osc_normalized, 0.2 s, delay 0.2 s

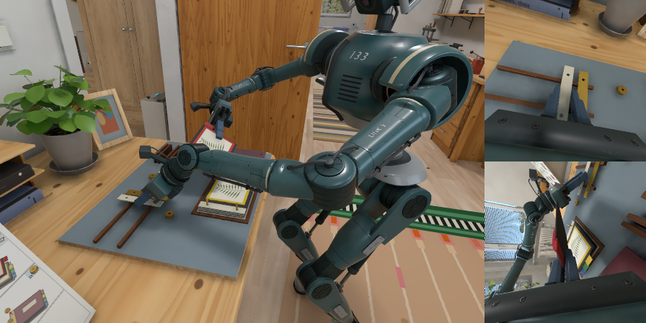R 459 -73 901, 15 93 -33, 36 -37 -86, 4. L 680 88 813, 66 -30 -69, -41 -91 0, 21. Base. Camera 559 716 1255, -19 -85 -48, -98 21 3

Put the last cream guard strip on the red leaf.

[-0.073, 0.131, -0.020, 0.071, 0.209, -0.024, 0.99, -0.150, 0.104, 0.092, 0.000, 0.000, 0.000, 1.00, 0.000, 0.000, 0.000]
